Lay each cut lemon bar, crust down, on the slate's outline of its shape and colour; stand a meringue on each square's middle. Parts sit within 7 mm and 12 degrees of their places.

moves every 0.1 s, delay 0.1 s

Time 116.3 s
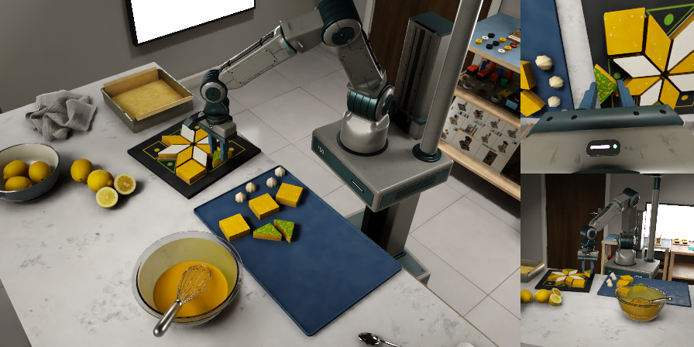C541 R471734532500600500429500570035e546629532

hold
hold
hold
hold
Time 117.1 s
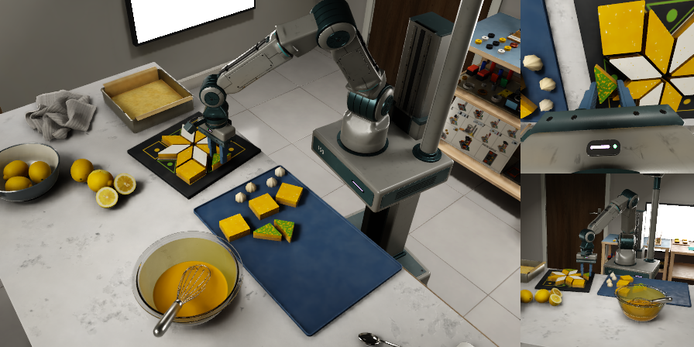C541 R471740533500600500429500570035e544631532

hold
R500501500500500500507
hold
hold
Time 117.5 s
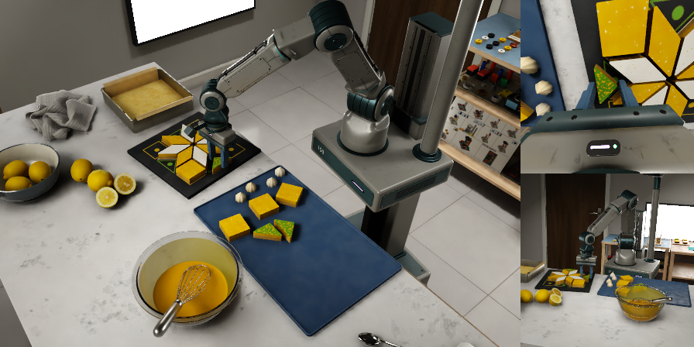C541 R471742533500600500429501571042e542632531

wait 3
R500496500506500506500
R500492500511500511500
R502492498512500513500
R501496501510500511500
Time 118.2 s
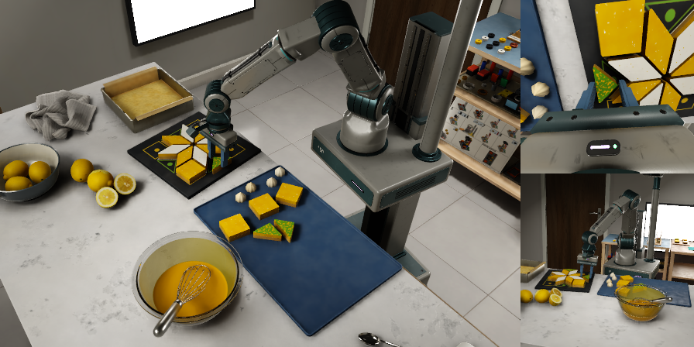C541 R471740533493599507430490570042e547631528

R497499505506500506500
R493500507
R491500509
R492500508
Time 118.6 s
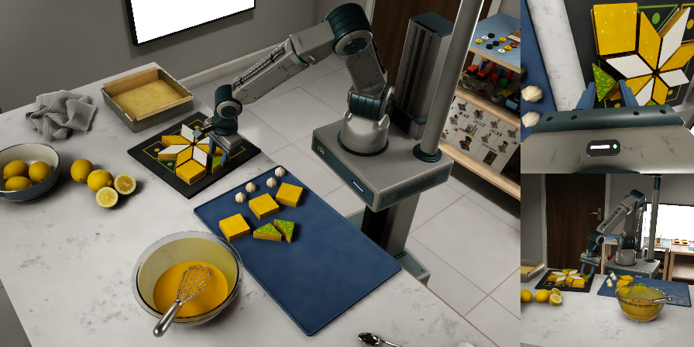C541 R470739535483597516431476569043e551631525

R495500504
R498500502
hold
hold
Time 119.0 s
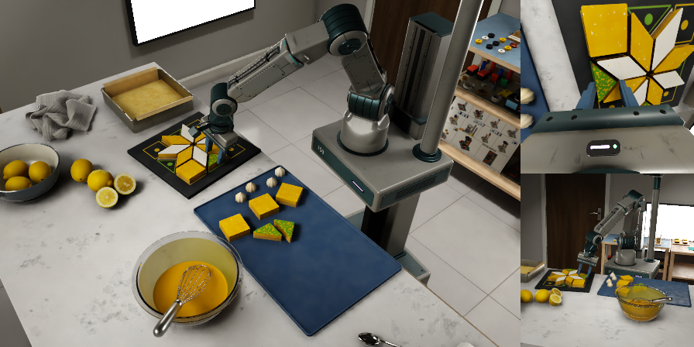C541 R467739537483597516431477569042e549631525

R500490500496500496500
R501482499492500492500
R506481497490501491500
R515488491492503492500e504493511
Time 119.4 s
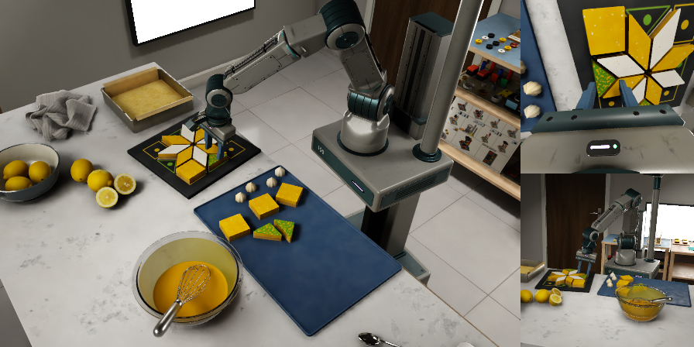C541 R468735537490599509430486570042e548630529

R528493482493505493500e514491506
R539495475494507495540e523488506
R547497472496508497540e531485507
R549498471498509498538e534486506
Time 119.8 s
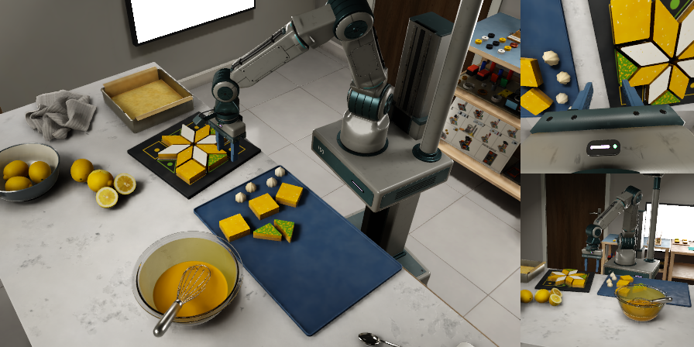C541 R480731529499600500435499576069e553626533

R550501470500509499500
R549503470500509500500
R549506469500509500500
R548508470500509499500
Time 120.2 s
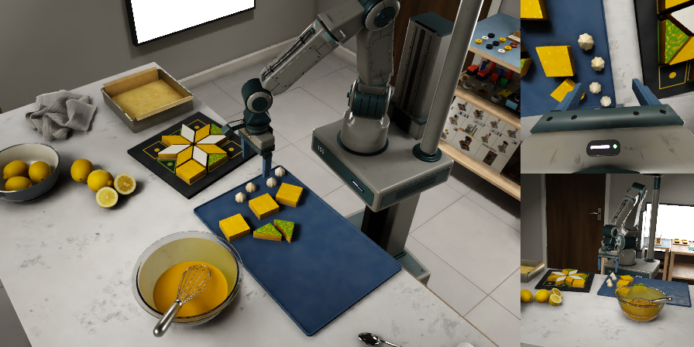C541 R501732517499600500446500584091e567620536

R547510471500509499500
R544510473500508499500
R534508480500506500500
R522505487500504500500
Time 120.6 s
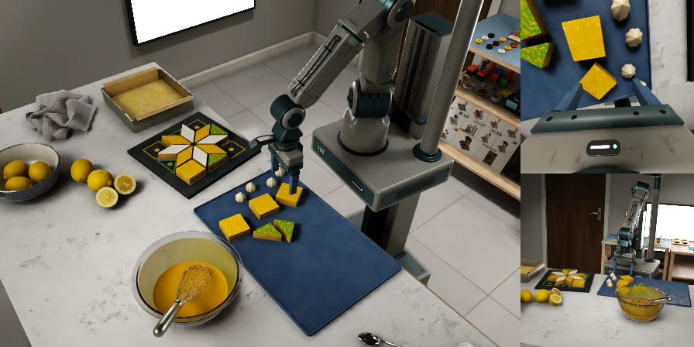C541 R520736505500600500456500590091e576619538

R510502494
hold
hold
hold
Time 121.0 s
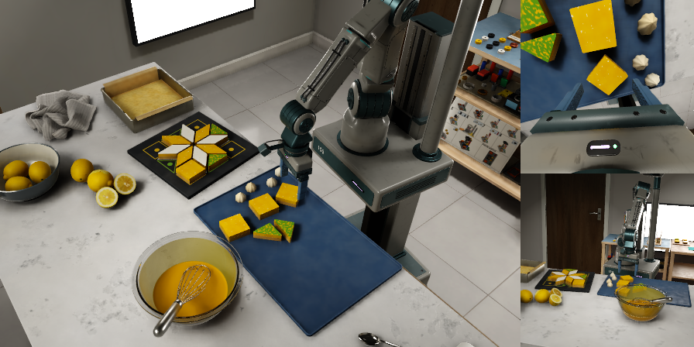C541 R524737503499600500459499591091e579618538

hold
R499510499
R499519499e497508481
R499519500e497508482
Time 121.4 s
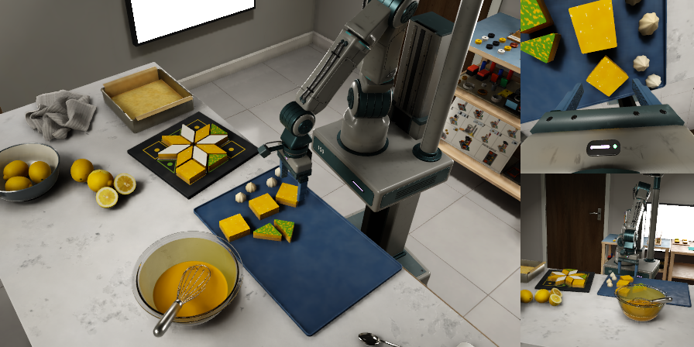C541 R524740503500600500459500591091e578619537

R500511500
R500505500
hold
R500500500
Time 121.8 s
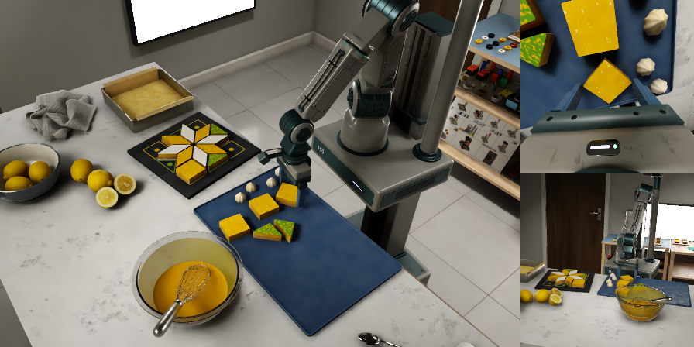C541 R524744503500600500458500591091e577621531

R500499501500500500480
hold
R500500500
hold
